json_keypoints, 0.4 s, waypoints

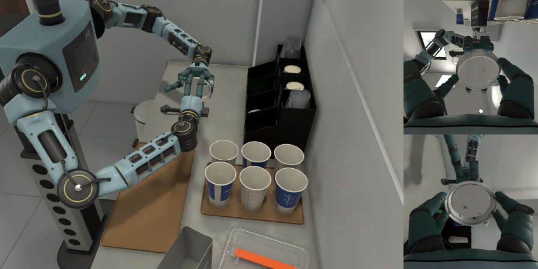R 451 47 234, 0 100 0, 2 0 100, 80, tips 19 -48 132, 19 48 131, -19 49 131, -19 -49 131. L 438 69 224, 0 -100 0, 100 0 0, 112, tips 19 53 131, 19 -92 115, -19 -31 131, -19 61 131. Base. Camera 591 -845 855, -10 74 -67, 99 13 0
{"right": {"points": [451.1, -72.9, 234.1, 450.1, 47.3, 184.3, 451.9, 47.0, 284.5], "thumb": [18.6, -48.3, 131.6], "index": [18.6, 48.1, 131.4], "middle": [-18.6, 49.3, 131.5], "ring": [-18.6, -49.3, 131.4]}, "left": {"points": [437.4, 189.5, 223.8, 503.4, 69.5, 224.1, 371.7, 69.4, 224.2], "thumb": [18.6, 53.1, 131.2], "index": [18.6, -92.4, 114.9], "middle": [-18.6, -30.7, 131.4], "ring": [-18.6, 61.3, 130.5]}, "base": [0.0, 0.0, 0.000]}

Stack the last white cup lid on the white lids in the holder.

{"right": {"points": [450.9, -73.0, 234.1, 449.8, 47.2, 179.2, 451.8, 46.9, 289.7], "thumb": [18.7, -54.3, 131.4], "index": [18.6, 54.0, 131.4], "middle": [-18.6, 55.3, 131.3], "ring": [-18.6, -55.4, 131.3]}, "left": {"points": [437.4, 189.5, 223.7, 503.5, 69.6, 224.0, 371.8, 69.3, 224.2], "thumb": [18.6, 50.8, 131.7], "middle": [-18.6, -20.6, 129.6], "ring": [-18.6, 50.3, 134.5]}, "base": [0.0, 0.1, 0.000]}
